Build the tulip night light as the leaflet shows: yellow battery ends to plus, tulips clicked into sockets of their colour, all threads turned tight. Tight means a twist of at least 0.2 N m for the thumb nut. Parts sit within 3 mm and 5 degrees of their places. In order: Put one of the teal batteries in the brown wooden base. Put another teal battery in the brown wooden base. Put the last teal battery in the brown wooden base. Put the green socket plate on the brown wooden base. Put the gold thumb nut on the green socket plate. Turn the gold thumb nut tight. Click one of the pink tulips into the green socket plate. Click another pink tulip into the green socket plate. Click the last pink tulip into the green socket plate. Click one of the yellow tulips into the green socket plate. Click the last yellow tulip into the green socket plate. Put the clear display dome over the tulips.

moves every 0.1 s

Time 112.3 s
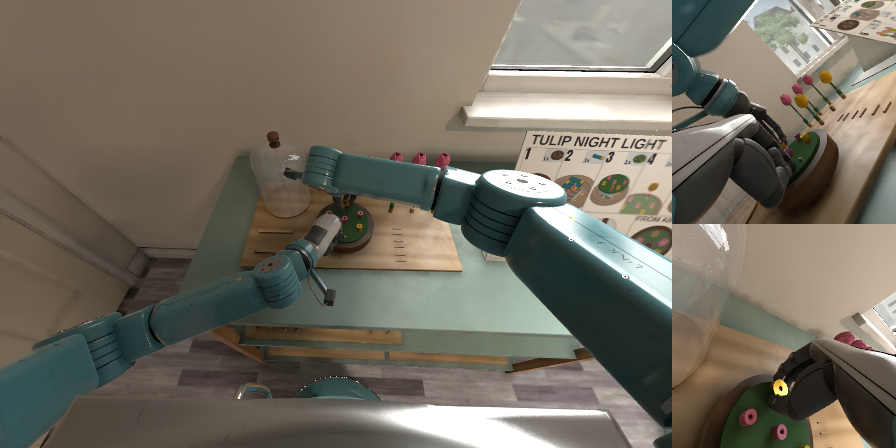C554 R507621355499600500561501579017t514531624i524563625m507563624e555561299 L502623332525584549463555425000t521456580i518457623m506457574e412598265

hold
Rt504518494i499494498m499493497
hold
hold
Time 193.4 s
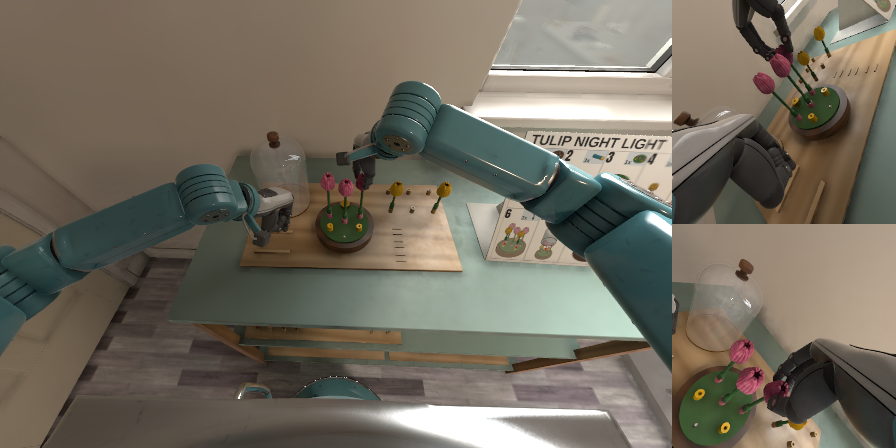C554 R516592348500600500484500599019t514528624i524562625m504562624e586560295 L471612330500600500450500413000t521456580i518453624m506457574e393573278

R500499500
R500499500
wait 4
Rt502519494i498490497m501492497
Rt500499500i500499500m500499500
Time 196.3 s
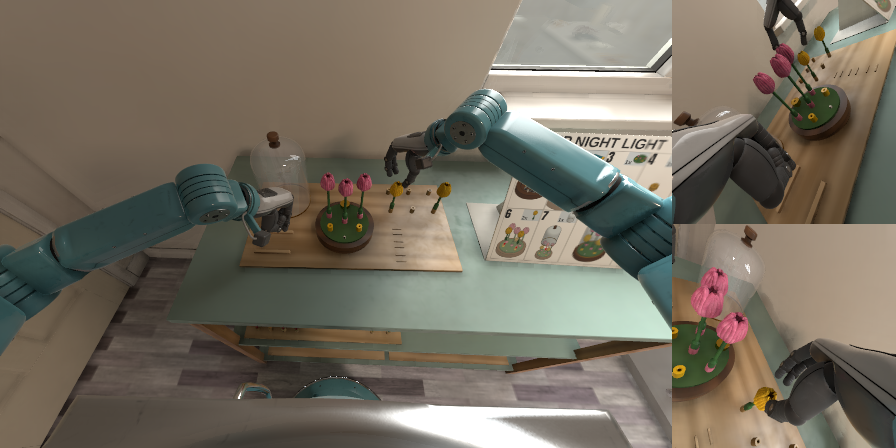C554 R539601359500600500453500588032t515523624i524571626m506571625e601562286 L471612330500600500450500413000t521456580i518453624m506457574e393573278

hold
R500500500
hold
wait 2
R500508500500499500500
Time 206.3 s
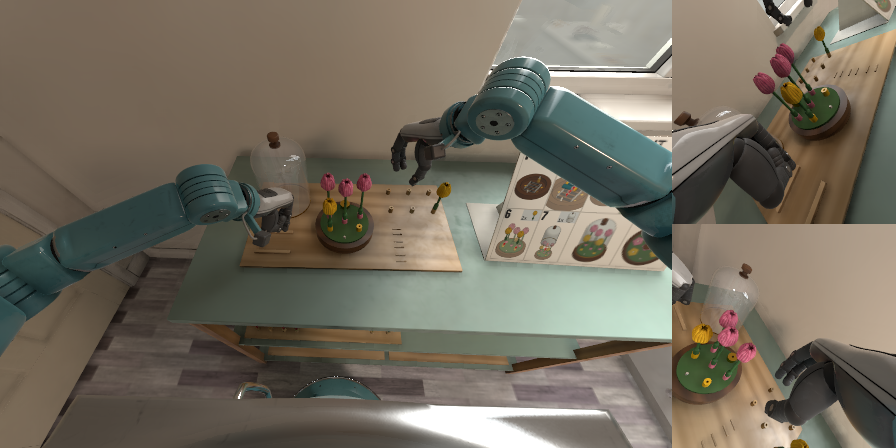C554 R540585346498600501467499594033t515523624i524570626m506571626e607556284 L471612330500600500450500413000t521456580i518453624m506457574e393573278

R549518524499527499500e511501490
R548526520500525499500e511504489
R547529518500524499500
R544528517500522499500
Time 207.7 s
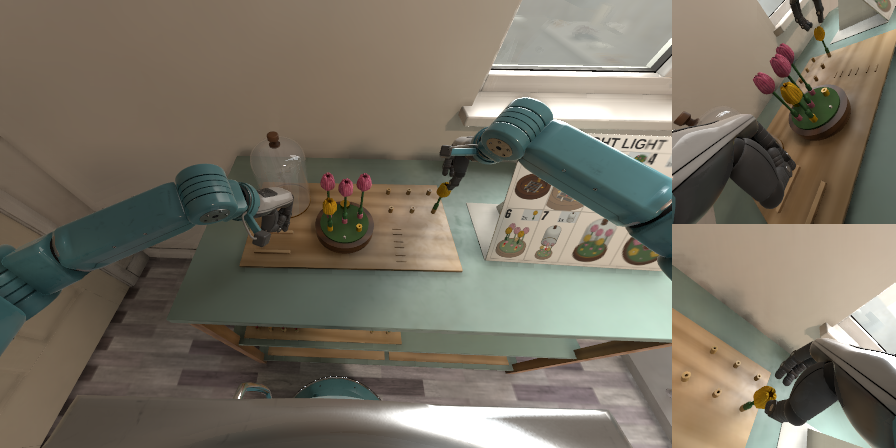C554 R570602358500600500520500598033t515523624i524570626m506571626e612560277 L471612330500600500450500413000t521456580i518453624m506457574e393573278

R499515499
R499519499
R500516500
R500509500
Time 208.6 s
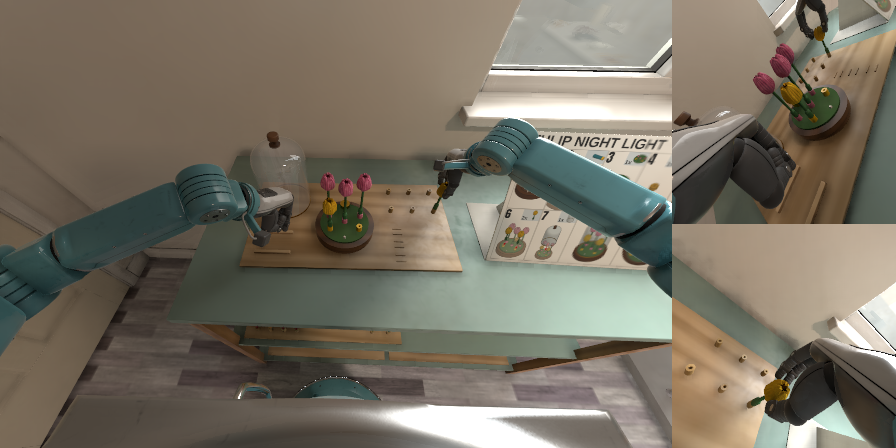C554 R569609358500600500520500598032t515523624i524570626m506570626e611563276 L471612330500600500450500413000t521456580i518453624m506457574e393573278

Ri500494500
Rt500505500i500494500m500494500
Rt501501499i500498499m500499499
Rt502515496i499492498m500493497
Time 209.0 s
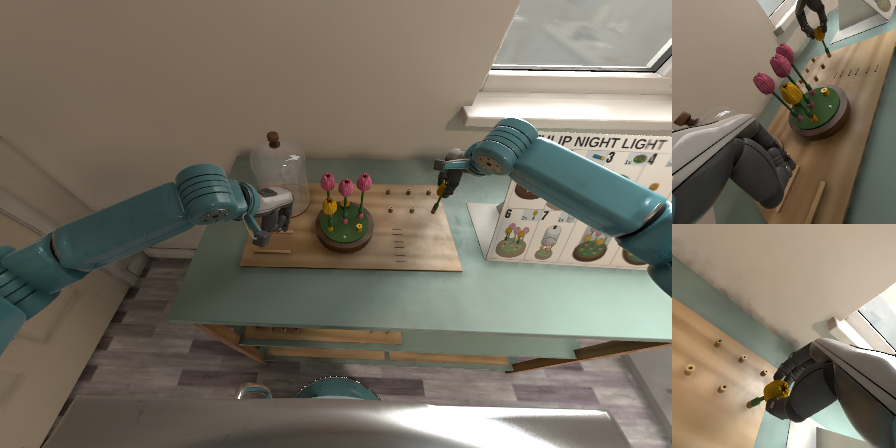C554 R569609358500600500520500598024t515525625i524565626m506565626e611563277 L471612330500600500450500413000t521456580i518453624m506457574e393573278

Rt503530489i498486495m500487494
Rt504539483i497481493m499483492
R500498500t504537484
R498488499500501500500i496480492m499482492
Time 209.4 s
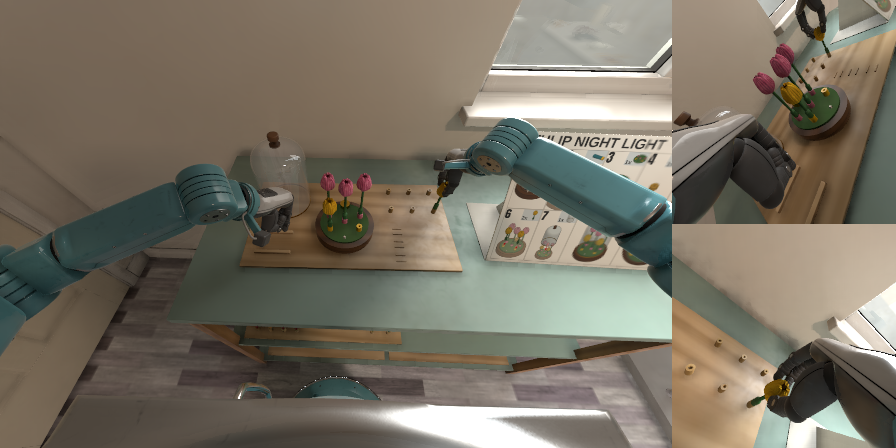C554 R569609358500600500520500598020t515529624i524565626m505564625e612563277 L471612330500600500450500413000t521456580i518453624m506457574e393573278

R493478497500504500500
R478479487500514500500e489495513
R461487477500524499500
R450491471500530499500
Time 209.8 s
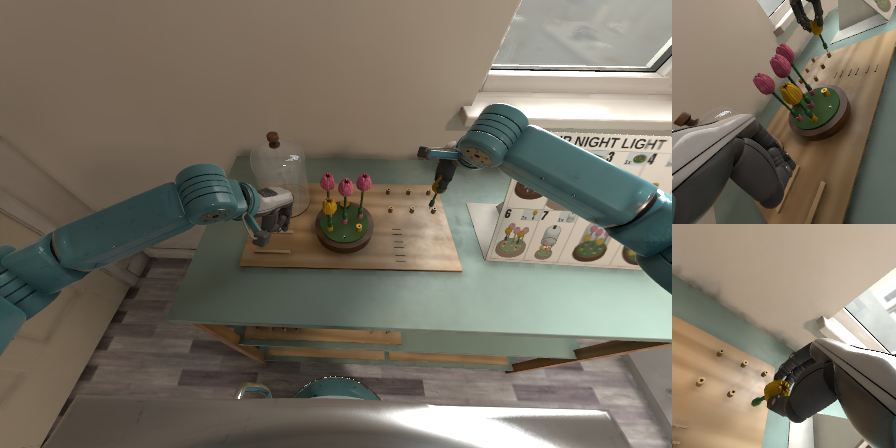C554 R561601353500600500538500593020t515529624i523564625m505564625e607562282 L471612330500600500450500413000t521456580i518453624m506457574e393573278

R446492470500532500500e448511530
R447493473499531500500e449491533
R450494477499528500500e454459536
R452494482499528499500e450440535
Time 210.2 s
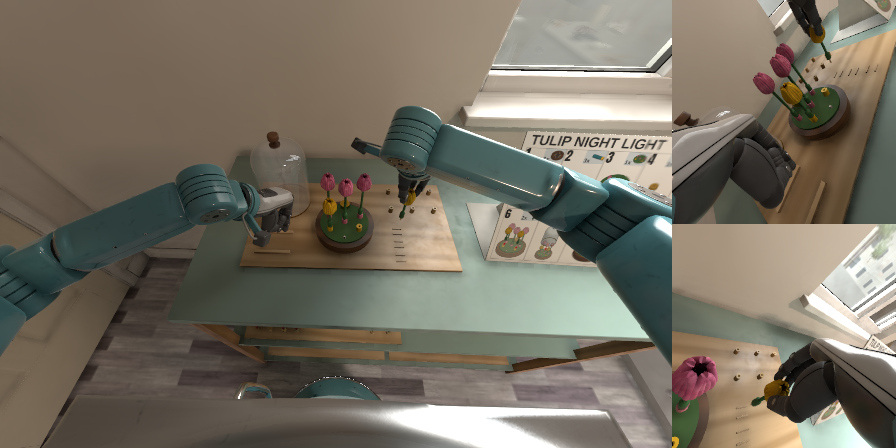C554 R539599342499600500573500568020t515529624i523564625m505564625e587558295 L471612330500600500450500413000t521456580i518453624m506457574e393573278

R449493487499531499500e436443528
R449492491500530500500e433458517
R459493495500523500500e445475507
R474496498500514500500e464487502
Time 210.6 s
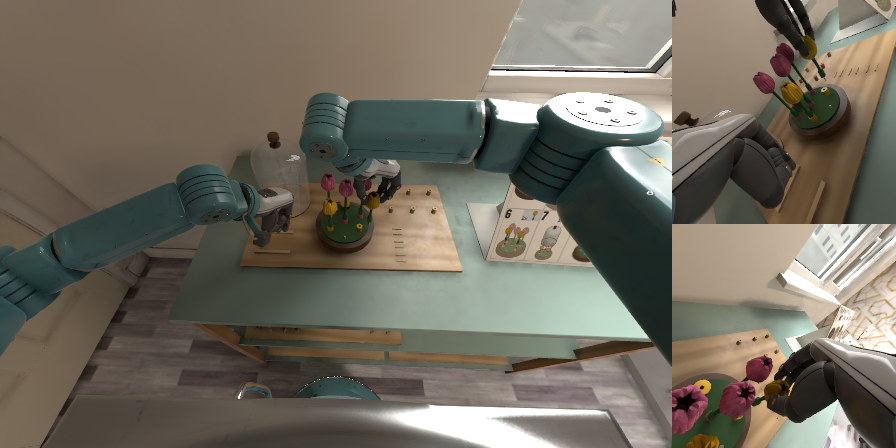C554 R519596338500600500594500534020t515529624i523564625m505564625e562540303 L471613330500600500451500413000t521456580i518453624m506457574e394573278

R487499499500507500500e480492500 Le499497502
R494500500500503500500e490495500
hold
hold
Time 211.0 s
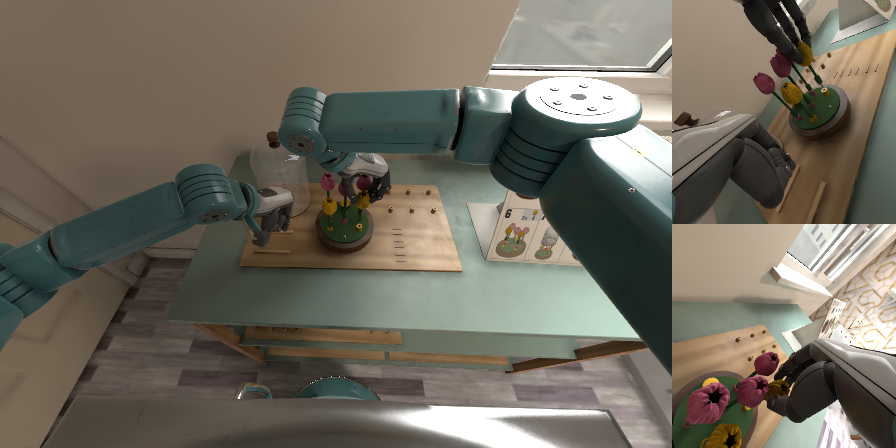C554 R515595337501600500596499527020t515529624i523564625m505564625e556537303 L471612330500600500450500413000t521456580i518453624m506457574e393572278

R500500500500500501500
hold
hold
R500503500t503536484
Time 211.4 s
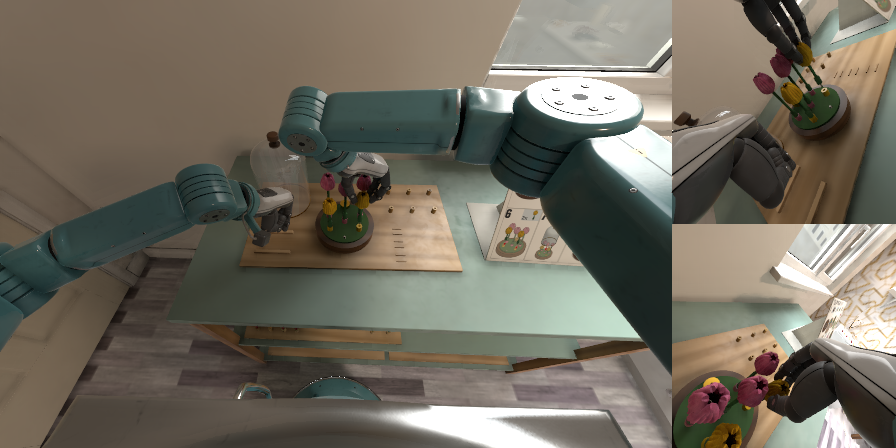C554 R515595337500600500596500527020t515529624i523564625m505564625e556537303 L471612330500600500450500413000t521456580i518453624m506457574e393572278

R500505501e497497500
R500505501e497494500
R500503501e497494500
R500503500e498496500
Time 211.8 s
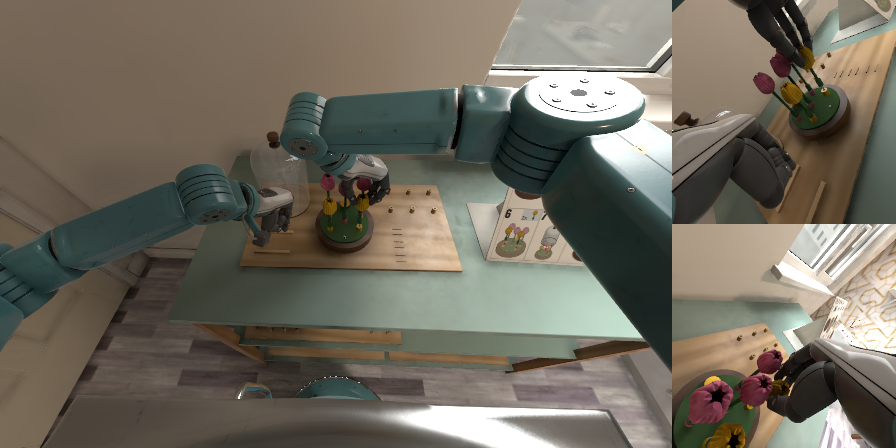C554 R515597338500600500596500527020t515529624i523564625m505564625e556536303 L471612330500600500450500413000t521456580i518453624m506457574e393572278

R500504500e497496500
R499505500e497497500
R500505500e498496500
hold
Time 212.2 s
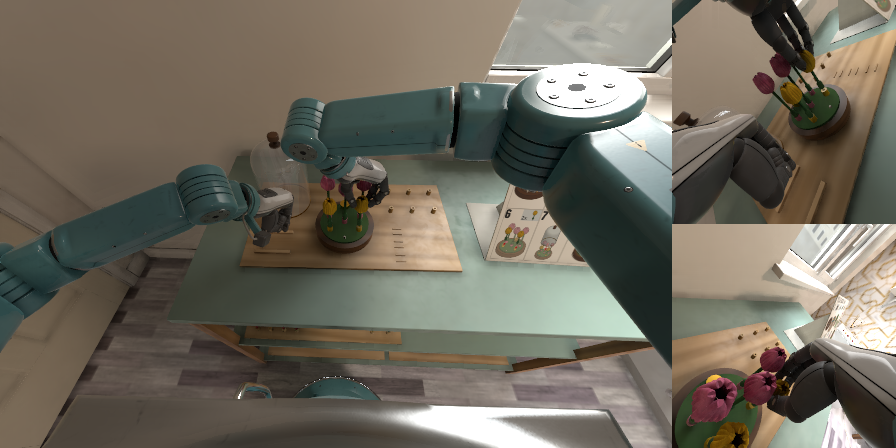C554 R515599338500600500596500527020t515529624i523564625m505564625e555534303 L471612330500600500450500413000t521456580i518453624m506457574e393572278

hold
hold
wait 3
R500505500
R500511500
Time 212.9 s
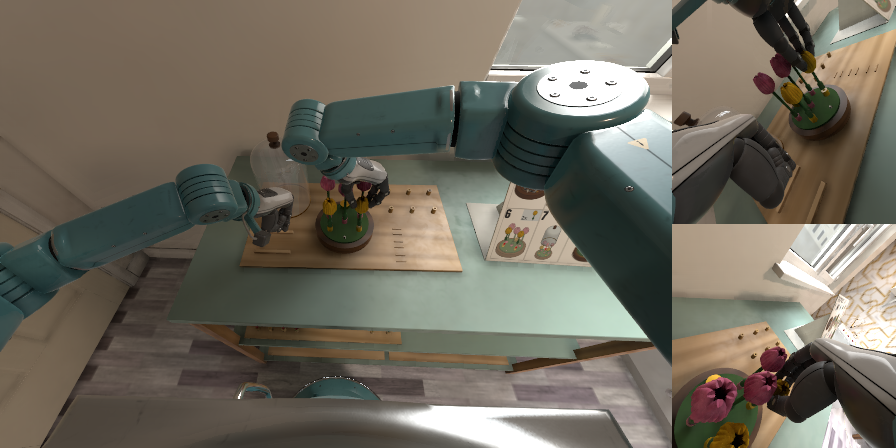C554 R515600338500600500596500527020t515529624i523564625m505564625e555535303 L471612330500600500450500413000t521456580i518453624m506457574e393572278

R500514500
R500515500
R500515500t505536484i498480493
R500513500
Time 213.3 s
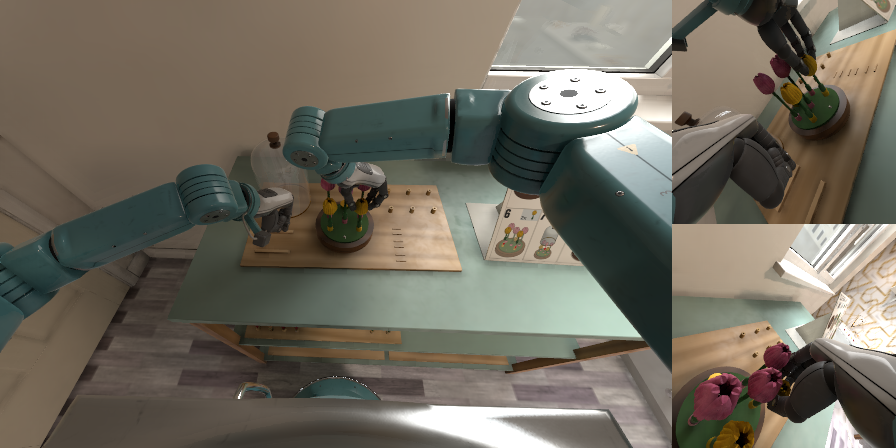C554 R515602339500600501596500527020t514529624i523564625m505564625e554536304 L471612331500600500450500413000t521456580i518453624m506457574e393573279

R500506500
R500500500
R501499501
R501498501
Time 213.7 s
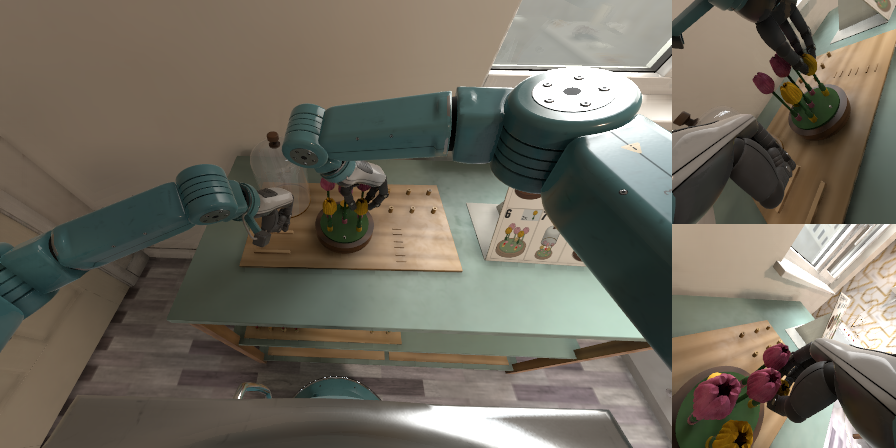C554 R515601338500600500596500527020t515529624i525563625m506564625e555535303 L471612330500600500450500413000t521456580i518453624m506457574e393572278

hold
hold
hold
R499499500
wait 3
Lt500500502i499496501
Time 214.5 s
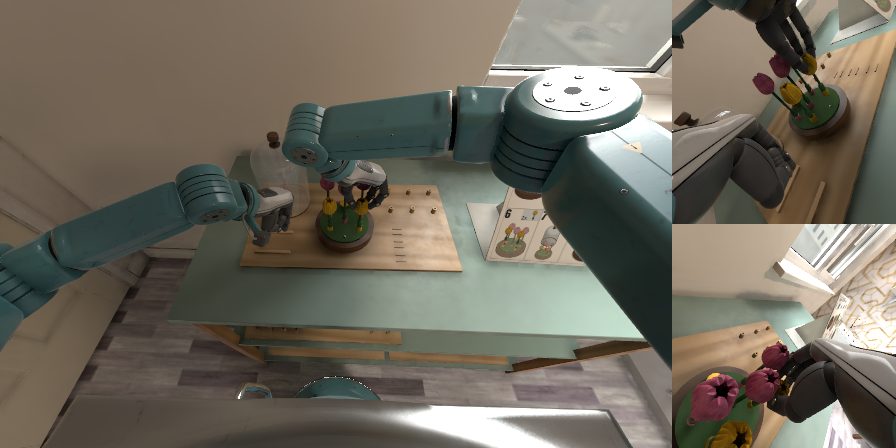C554 R515601338500600500596500527019t515529624i525563625m506564625e555535303 L471612330500600500450500413000t521456580i518453624m506457574e393572278

Lt499502517i499482504m500499511
Lt497519538i499463504m499489531
Lt494542541i502450501m499461547
Lt495552525i506460498m501441538
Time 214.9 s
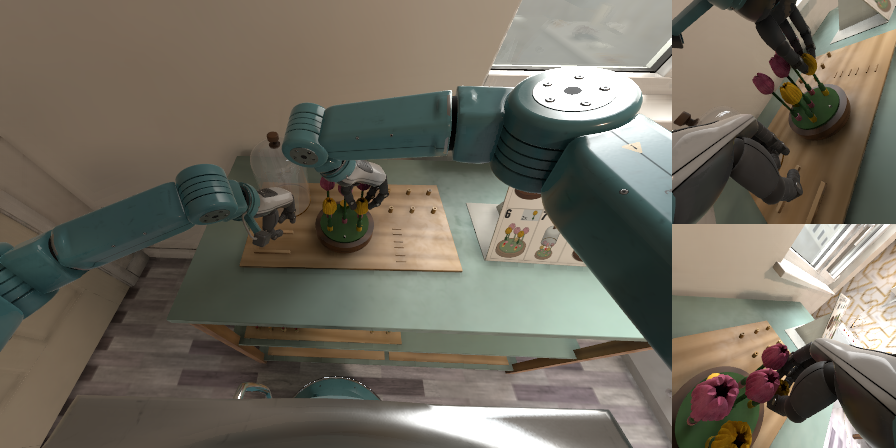C554 R515601338500600500596500527019t515529624i525563625m506564625e555535303 L471612330500600500450500413041t517482622i518414629m505436616e393572278

Lt497540507i505472495m501448519
Lt500519499i505488497m501474504
Lt500506499i503491497m501489499
Lt500503499
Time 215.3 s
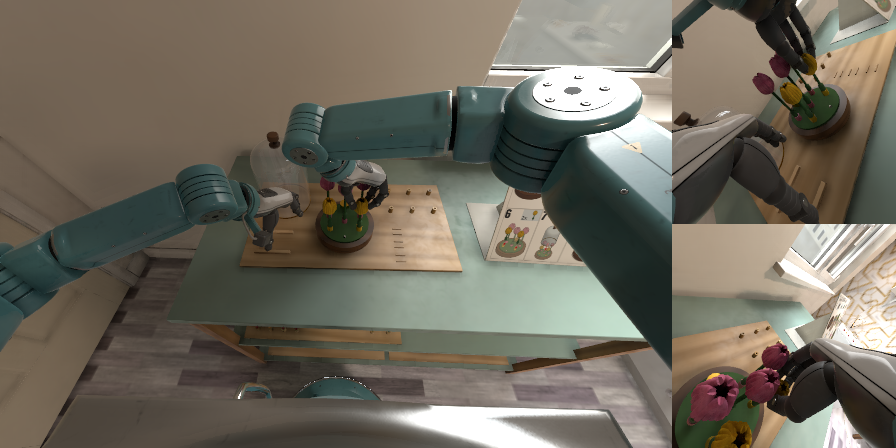C554 R515601338500600500596500527019t515529624i525563625m506564625e555535303 L471612330500600500450500413096t515510624i523399626m506396625e393572278

Rt502523492i497488496m500489495 L499494501t500493501i501500500m500504500
Rt500504499i499498499m500498499 L496479504t500487501i500507499m500512500
Rt500499500i500501500m500501500 L493462506500501500500t500485501i500508499m500512500
Rt500499500i500501500m500501500 L491449509t499488500i500507499m500512500
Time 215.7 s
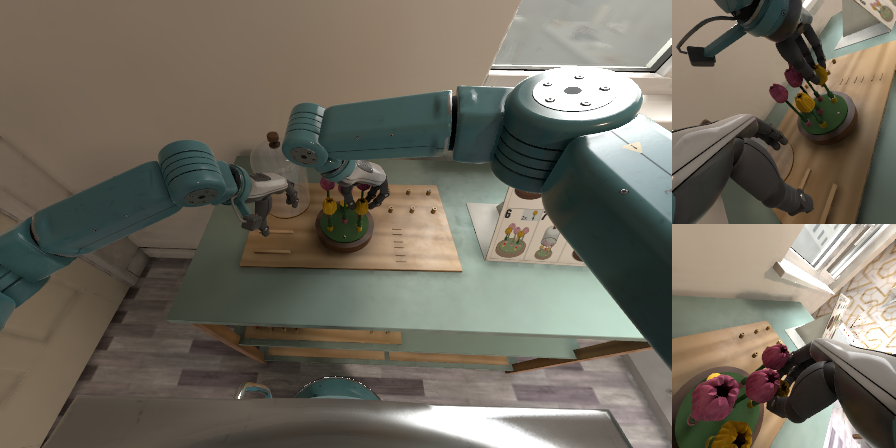C554 R515601338500600500596500527023t515528624i525565626m506565625e555535303 L470604332501600500450500413079t516499625i523407626m506405625e392569280

Rt500498500i500501500m500501500 L491445513t499489500i500508499m500512500
R500500500t500498500i500502500m500502500 L492447520500501501500t500487500i500512500m500512500
Rt500495500i500506500m500505500 L495453530t500489500i500512500m500512500
Rt500496500i499505499m501505499 L498461541500501500500t500497500i500511500m500505500
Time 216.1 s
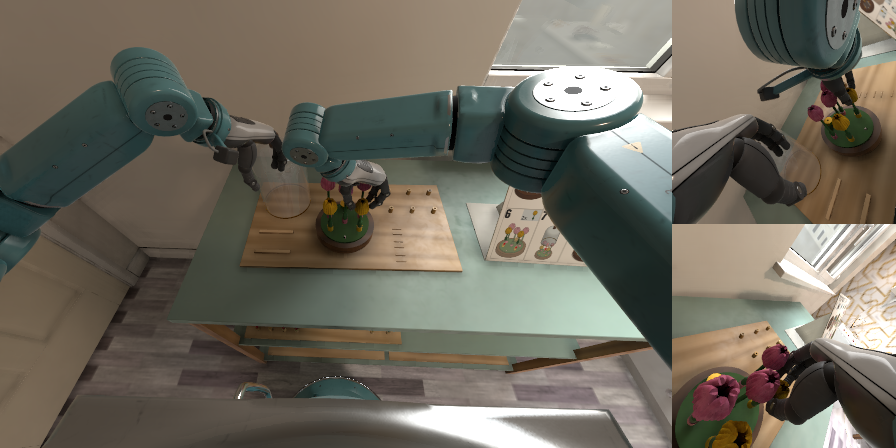C554 R515601338500600500596500527030t515524624i525569626m506570625e555535303 L467580343500600500449500414049t515484625i524420625m506420625e394559287

Rt500498500i499503500m501504500 L500470550t500498500i500505500m500505500
Ri499500500m501500500 L499480555t500502500i501500500m500501500
R500496500 L498488551t501491499i500503500m500506499
R500484500500499500500e499484500 L497495540501501500500t500500499i500501500m500501500
